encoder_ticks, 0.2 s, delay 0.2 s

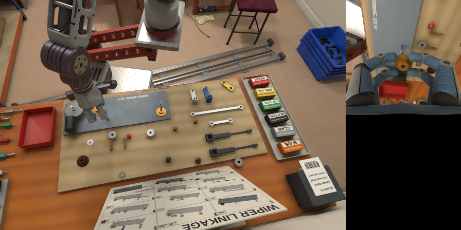R joints 106 32 104 0 44 -43, 145 -526 907, 0 0 -100, 46 -89 0, 20, tips 19 -18 130, 18 18 130, -18 16 130, -18 -18 131. Torso joints 381. Base. Camera 405 -814 1508, 0 46 -89, 99 11 5
3251,2407,3237,2049,2548,1560,20,19,-18,130,18,18,130,-18,16,130,-18,-18,131,381,0,0,2048

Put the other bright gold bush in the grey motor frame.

3243,2408,3262,2050,2522,1568,5,19,-13,128,18,10,126,-18,8,126,-18,-8,127,381,0,0,2048
